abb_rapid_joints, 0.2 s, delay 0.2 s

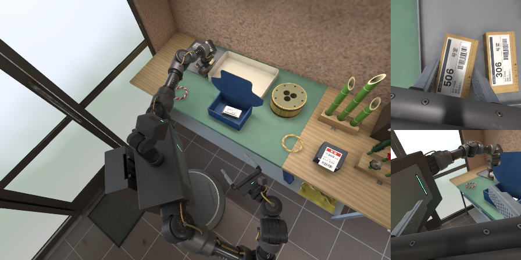R joints 52 35 -17 129 -60 37 -90, 358 -83 365, -34 94 -7, 94 34 -5, 110. L joints 94 64 -128 46 -71 -3 12, 391 822 32, -21 42 -88, 90 44 0, 57. Torso joints 683. Base. Camera 275 -332 1217, -4 47 -88, 96 -23 -17
T_ROB_R: MoveAbsJ [51.6,35.0,-17.0,128.7,-60.0,37.1,-89.9], vmax, fine, tool0;
T_ROB_R: g_MoveTo 110.0;
T_ROB_L: MoveAbsJ [94.5,64.1,-128.2,46.3,-71.2,-3.0,12.0], vmax, fine, tool0;
T_ROB_L: g_MoveTo 56.5;
Set_torso [682.8];
Set_base [0.0,0.0,0.0];

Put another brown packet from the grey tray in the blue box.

T_ROB_L: MoveAbsJ [114.0,82.3,-124.8,77.1,-76.6,-20.1,1.8], vmax, fine, tool0;
T_ROB_L: g_MoveTo 52.8;
Set_base [0.1,0.0,0.0];
